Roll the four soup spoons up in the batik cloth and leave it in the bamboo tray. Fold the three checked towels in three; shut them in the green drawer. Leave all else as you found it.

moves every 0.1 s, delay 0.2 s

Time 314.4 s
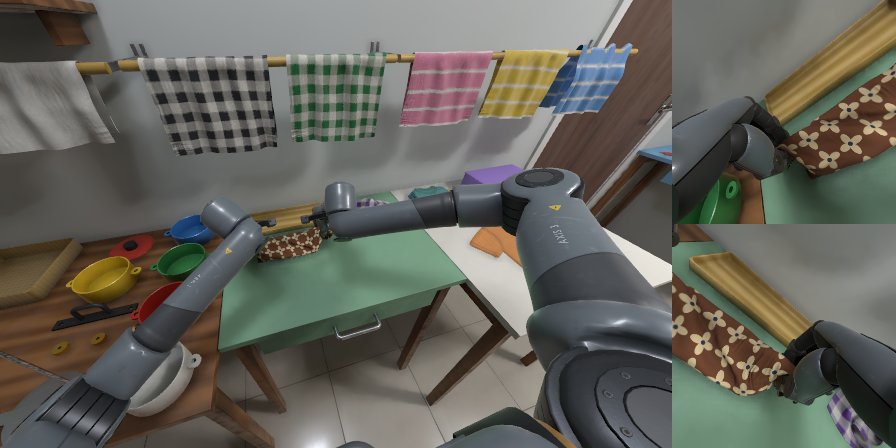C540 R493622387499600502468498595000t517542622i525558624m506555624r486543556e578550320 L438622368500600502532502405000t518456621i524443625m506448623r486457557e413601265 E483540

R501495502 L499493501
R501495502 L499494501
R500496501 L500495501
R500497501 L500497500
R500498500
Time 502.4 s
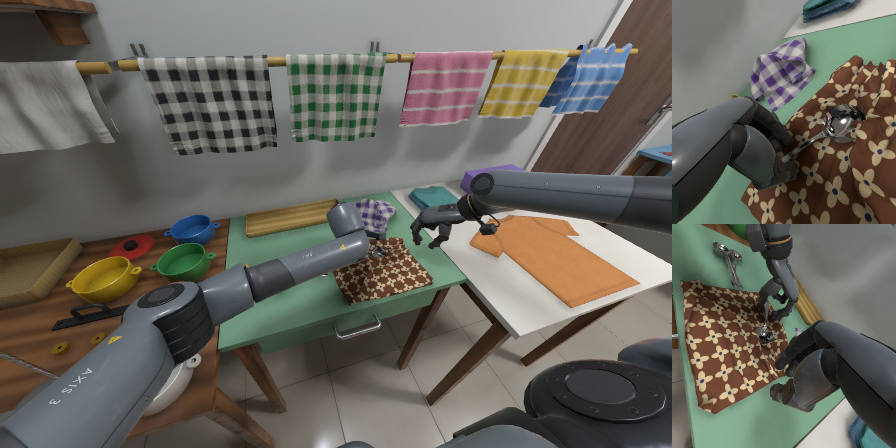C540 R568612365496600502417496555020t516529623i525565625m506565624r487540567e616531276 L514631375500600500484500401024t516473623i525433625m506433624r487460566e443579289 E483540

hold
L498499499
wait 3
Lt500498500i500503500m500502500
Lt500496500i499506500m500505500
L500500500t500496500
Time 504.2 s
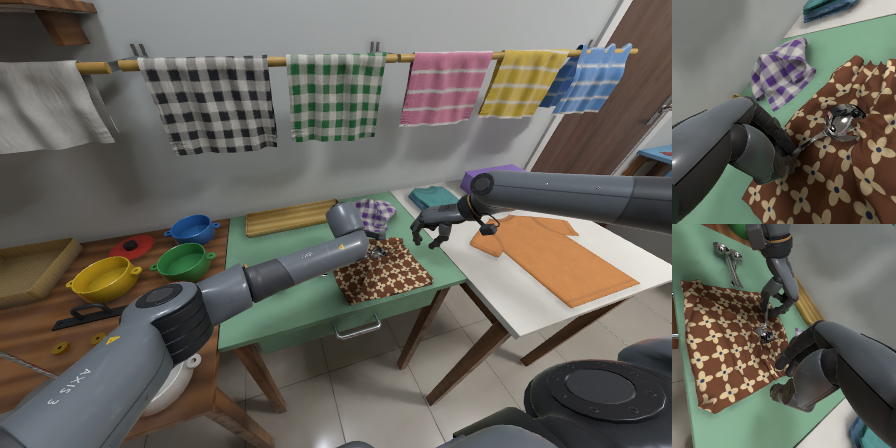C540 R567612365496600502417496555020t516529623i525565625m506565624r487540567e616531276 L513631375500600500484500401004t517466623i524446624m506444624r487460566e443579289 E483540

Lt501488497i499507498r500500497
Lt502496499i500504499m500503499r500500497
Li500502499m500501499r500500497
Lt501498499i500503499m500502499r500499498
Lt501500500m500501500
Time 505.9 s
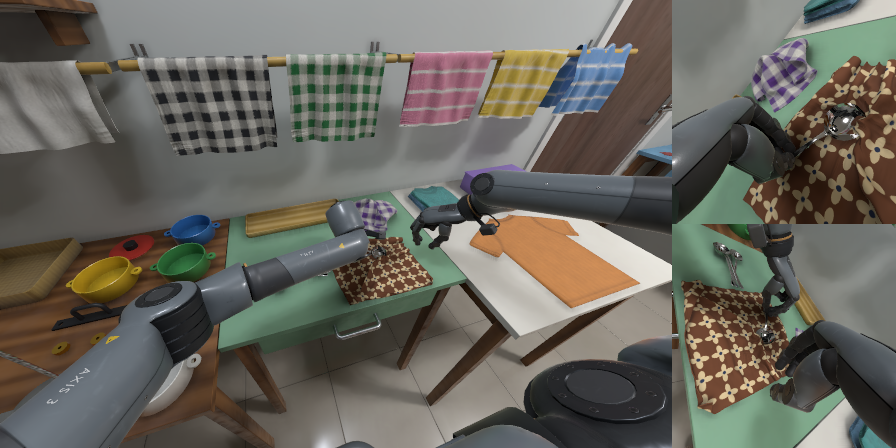C540 R567612365496600502417496555020t516529623i525565625m506565624r487540567e616531276 L513630375500600500484500401000t517461622i524448624m506448623r487459561e443578289 E483540

Li500502499
Lt500501501i500499500m500497501r500501502
Lt500505501i501494500m500493501r500501504
Lt500507502i501491501m500491501r500501505
Lt500508502
Lt500505501
L500500500t500502500
L500503500
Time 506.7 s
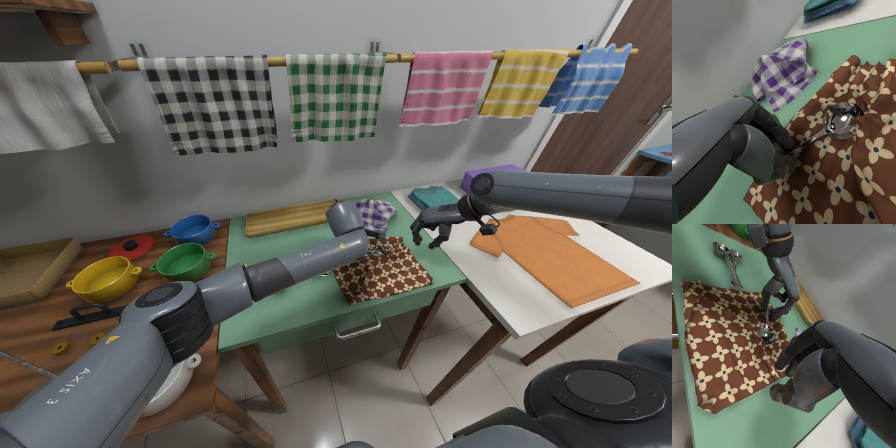C540 R567612365496600502417496555020t516529623i525565625m506565624r487540567e616531276 L513630375500600500484500401013t517468624i525439625m506439624r487460567e443578289 E483540

L499505499
hold
L500501500
hold
hold
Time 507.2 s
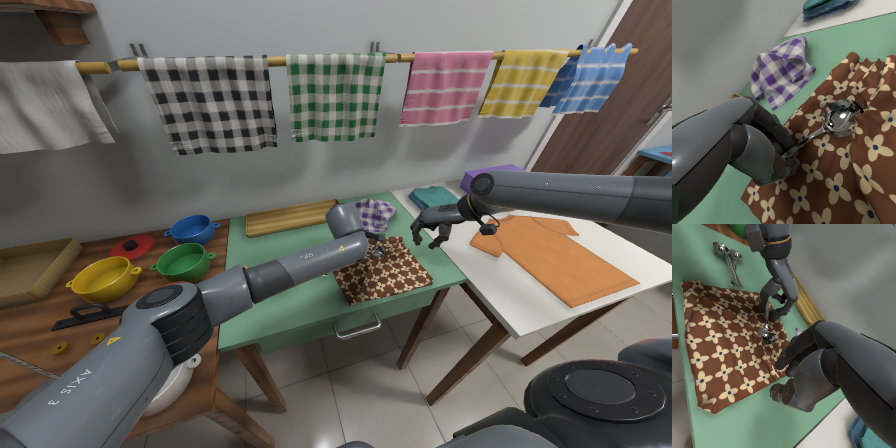C540 R568612365496600502417496555020t516529623i525565625m506565624r487540567e616531276 L513631375500600500484500401014t517469624i525438625m506438624r487460567e443579288 E483540

Lt500499500i500501500
Lt500495500i499506500m500505500
hold
Lt500495500i499506500m500505500
Lt501500500i499507500m500500499
Lt500499500i500505500m500501500
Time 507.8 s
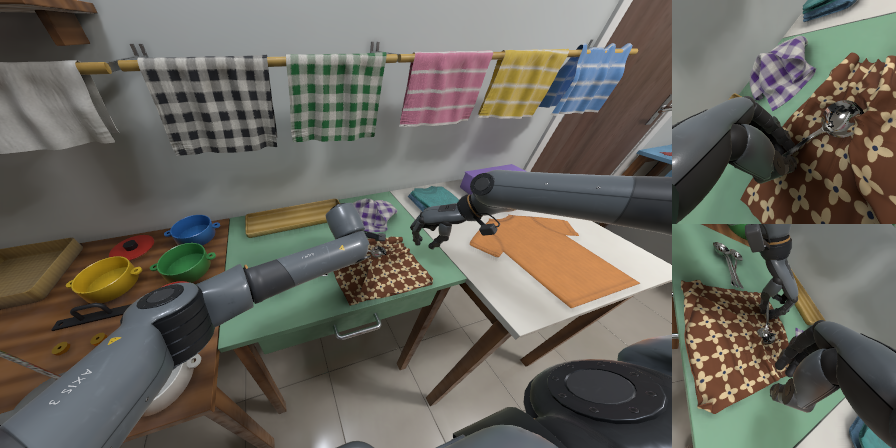C540 R568612365496600502417496555020t516529623i525565625m506565624r487540567e616531276 L513631375500600500484500401007t517466624i524443625m506442625r487460567e443579288 E483540

Lt501493498i500504498m500504499r500500499
Lt501488497i500505497m500505499r500500497
Lt501485496i500506497m500506498
Li500506497m500506498r500500497
Lt502484496i500506497m500506498r500500497
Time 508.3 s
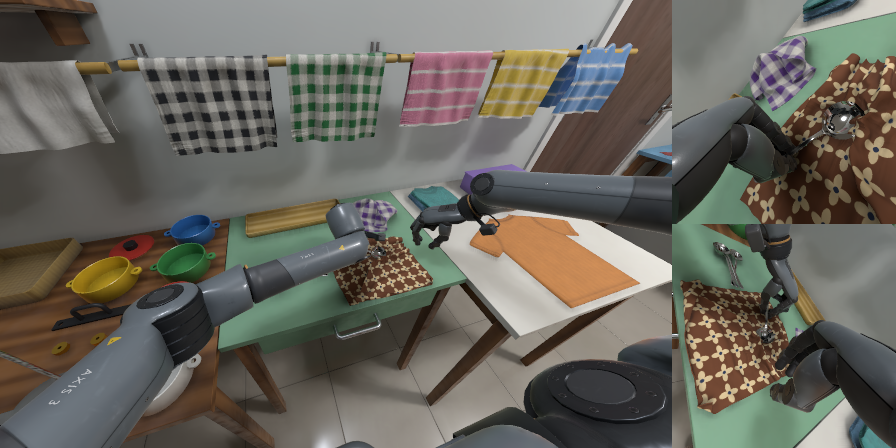C540 R567612365496600502417496555020t516529623i525565625m506565624r487540567e616531276 L513631375500600500484500401004t516466624i524448625m506444624r487460565e443579288 E483540

Lm500506498r500500497
hold
Lt502483495i499507497m500507497r500500497
hold
hold
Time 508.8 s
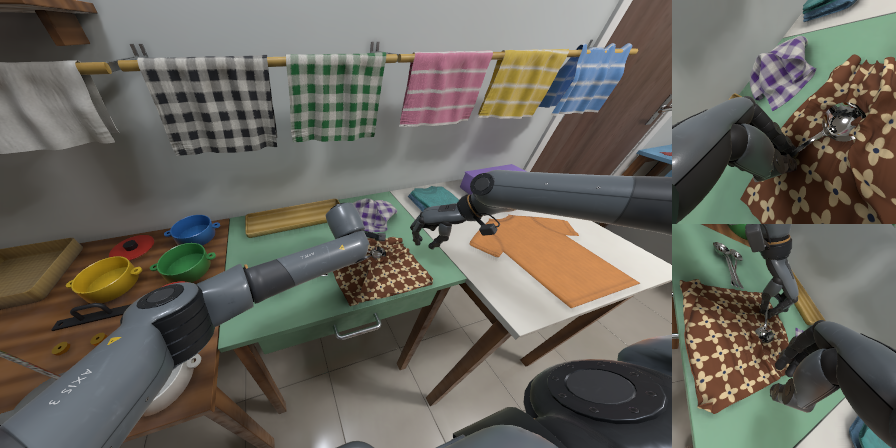C540 R567612365496600502417496555020t516529623i525565625m506565624r487540567e616531276 L513631375500600500484500401003t516467625i524449625m506445625r487460561e443579289 E483540

L499500500r500499498
L499498500
L499496499500498500500
L499495498500496500500t503482495r500499499
L499495497500495500500
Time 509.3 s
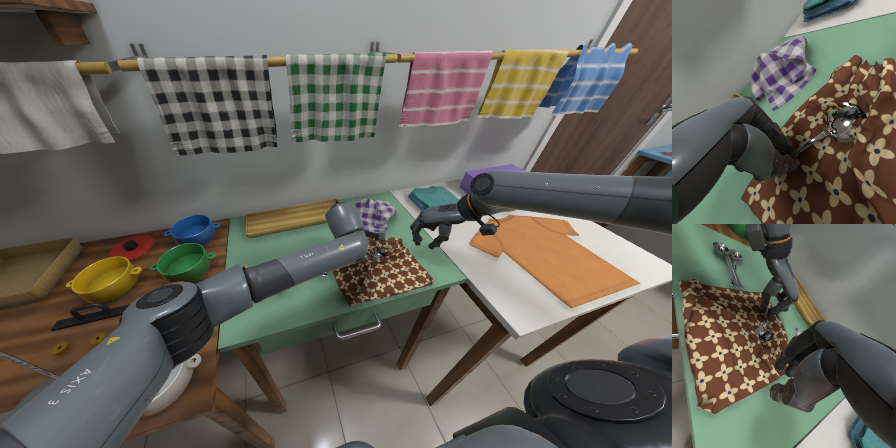C540 R567612365496600502417496555020t516529623i525565625m506565624r487540567e616531276 L513631375500600500485500401003t515467625i524450625m506446624r487459557e443579288 E483540

L500497496500494500500
L500498495501493500500
L500499494501493500500
L499499494500493500500
L500499493500493500500
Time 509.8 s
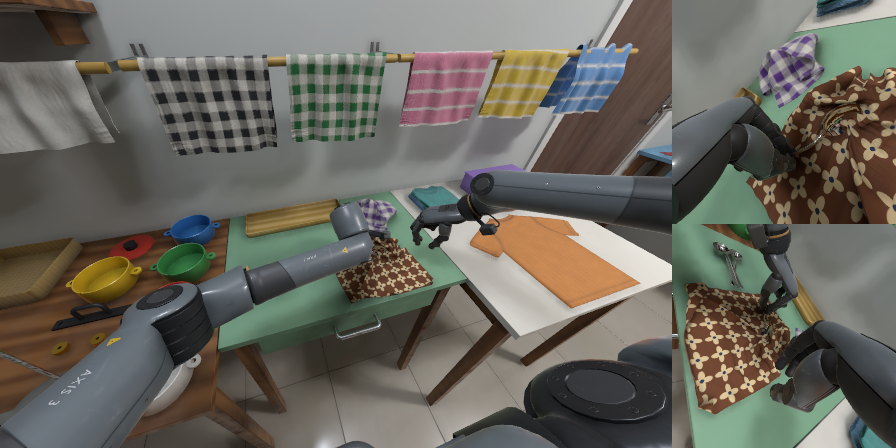C540 R567612365496600502417496555020t516529623i525565625m506565624r487540567e616531276 L513629372500600500496500400000t515465625i523453624m506448624r487458556e443579288 E483540

L501499494500493500500
L501500494500493500500
L500501494500493500500
L500501494500493500500
L501501495500493500500
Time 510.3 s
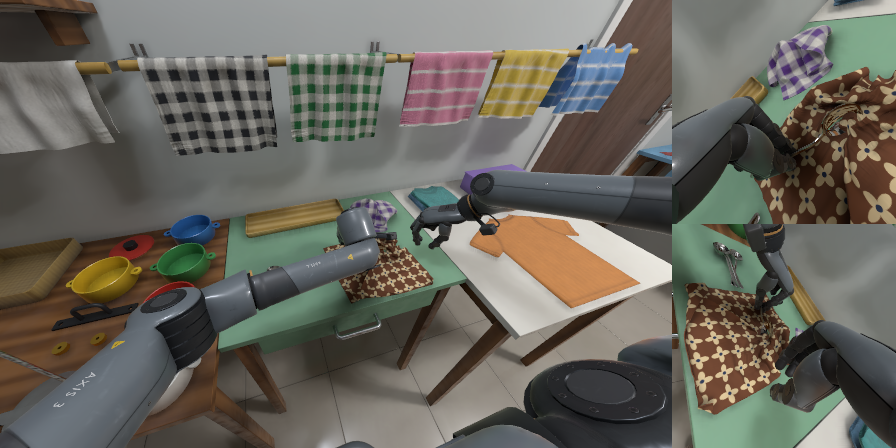C540 R567612365496600502417496555020t516529623i525565625m506565624r487540567e616531276 L513629369500600500509500400000t515465625i523453624m506448624r487458556e444581288 E483540

L501501495500494500500
L501502497500495500500
L500502498
hold
hold
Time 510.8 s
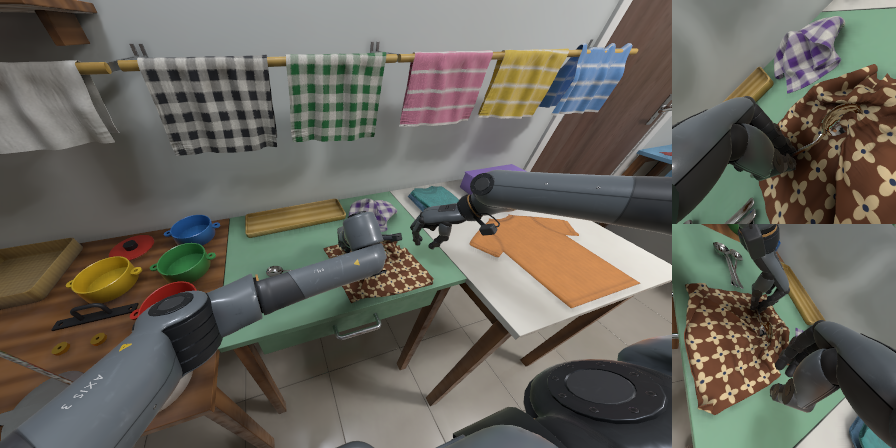C540 R567612365496600502417496555020t516529623i525565625m506565624r487540567e616531276 L513630367500600500520500402000t515465625i523453624m506448624r487458556e446582287 E483540

L500500500
Lt503479493i500505497m500506497
Lt505470488i499510495m500510495r500499501
Lt506467486i499512495m500512494
Lr500499500
Li499512494m500512494
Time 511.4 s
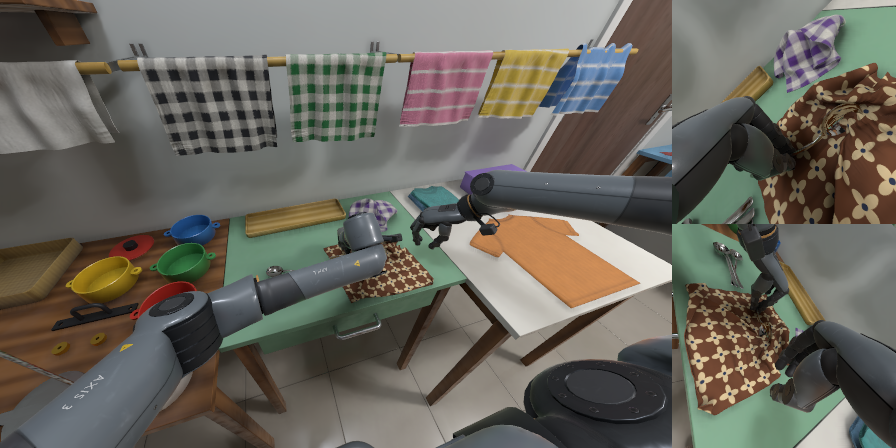C540 R567612365496600502417496555020t516529623i525565625m506565624r487540567e616531276 L513630367499600500520500402000t514464624i523453624m506448623r486458557e446582287 E483540

hold
L500500500500499499500
Li499515493
L500500500500500500500
hold
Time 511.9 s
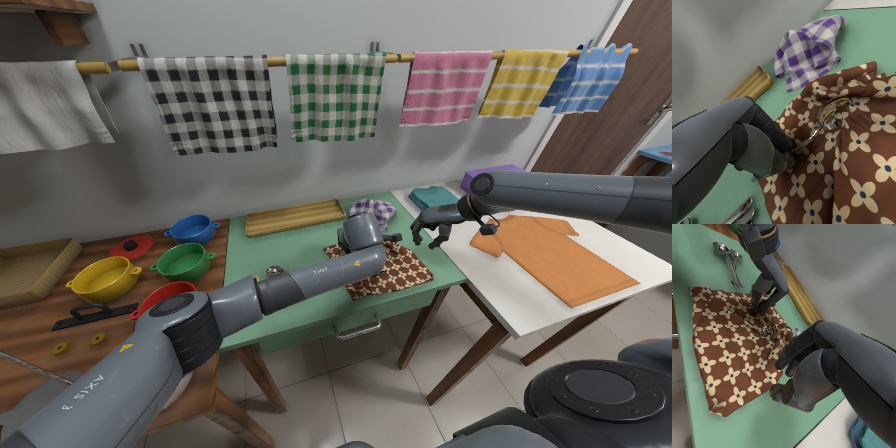C540 R567612365496600502417496555020t516529623i525565625m506565624r487540567e616531276 L513630367500600500521500402000t515463624i524451624m506448624r486457557e446583287 E483540

R499501498t500501500i500499500m500499500
R498502494501499502500
R496503489502499504500
R494504484503498505500t501505499i500497499m500498499r500500499
R492506482504497507500t500501500i500498500m500499500r500501500
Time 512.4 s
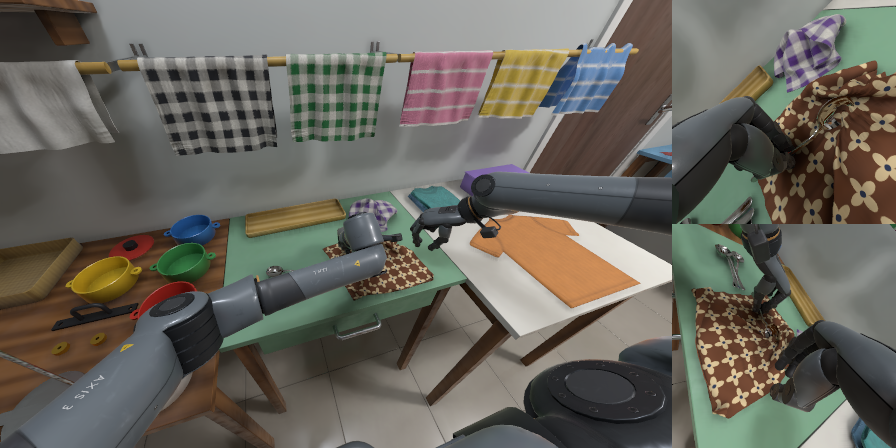C540 R567613363495600503416494554018t516530623i525564625m506564624r487540567e616531275 L513630367500600500521500402000t515463624i524451624m506448624r486457557e446583287 E483540

R491509482504496508500i500499500
R492509485504497508500t500504499i500498500m500498500r500500499
R493508489503498506500t500503500i500496500m500496500r500499500
R494506493503498505500t500503500i500496500m500496500
R494505494502498504500t500502501i500496500m500496500r500500501
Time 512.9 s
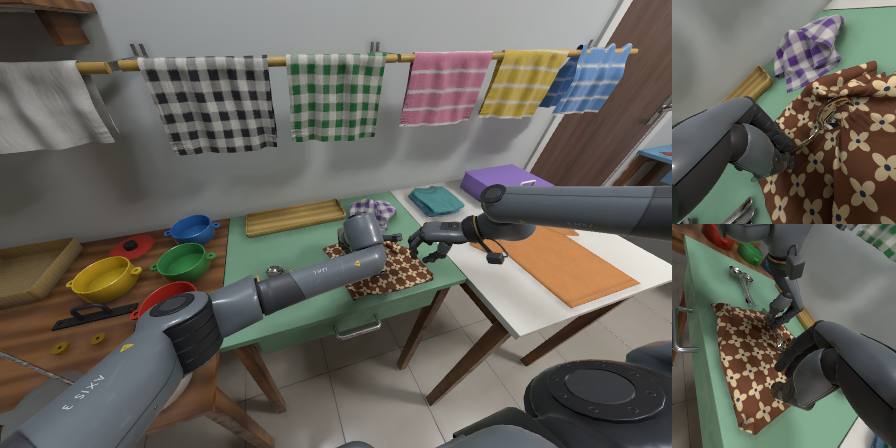C540 R562617355482598510415479549012t517533623i525561624m506562624r487540566e616528272 L513630367500600500521500402000t515463624i524451624m506448624r486457557e446583287 E483540

R495505495502498504500t500503500i500495500m500496500
R495504496502498504500t500503500i500495500m500496500
R494504497502498503500t500504500i500495500m500495500
R495504498502498503500t500504500i500496500m500495500 Li499516492
R496504499501498503500t500504500
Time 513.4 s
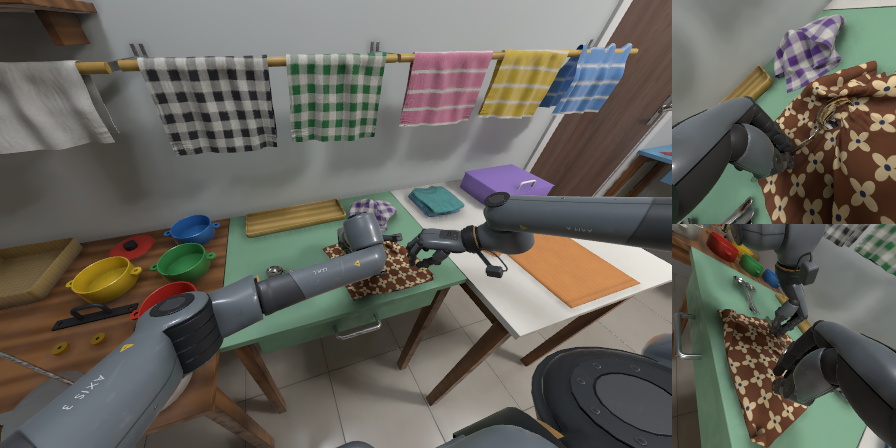C540 R559620353474596514416471545001t517537623i524554625m506556624r487540567e617530271 L513630367500600500521500402000t515463624i524451624m506448624r486457557e446583287 E483540

R495504498502498503500t500502499i500498499m500499499
R494505497502499502500t501508497i500494498m500496498r500500498
R495503498501499502500t501511497i499494498m500495498r500500497
Rt500503499i500497499m500499500r500500497
Rr500500497
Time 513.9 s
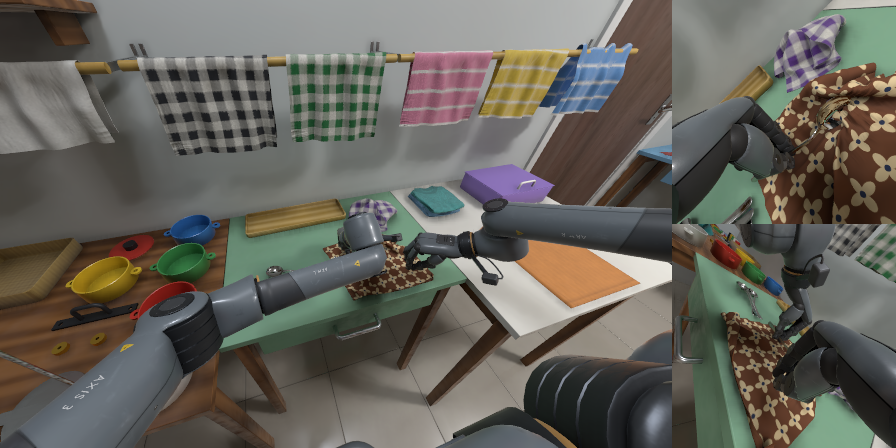C540 R556623352469594516416465541000t517541623i524552625m506550623r487540566e618534271 L513630367500600500521500402000t515463624i524451624m506448624r486457557e446583287 E483540

Rr500500497
Rt501503499r500501498
hold
R501501500499499497500
R501502500498499494500
R501504500496498491500
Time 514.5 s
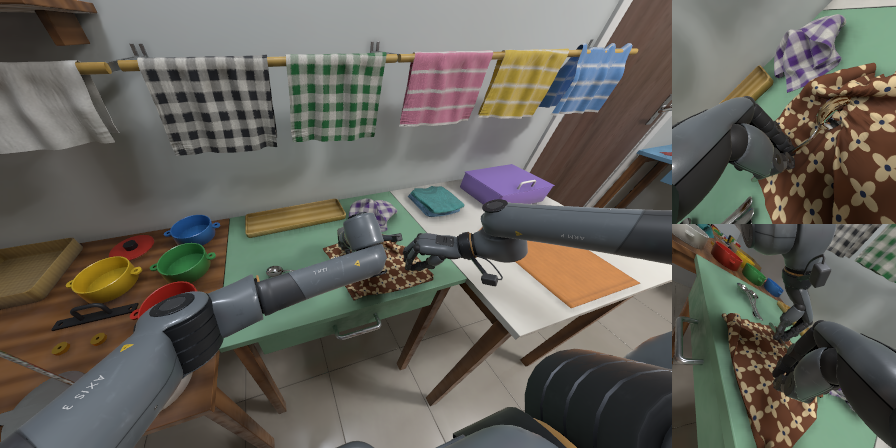C540 R555623352468594516416465541000t517540623i524551625m506550624r487541561e618535272 L513630367500600500521500402000t515463624i524451624m506448624r486457557e446583287 E483540

R501506501494497488500
R500509501495497489500
R498511501497498493500
R499511500498500496500
R500508500
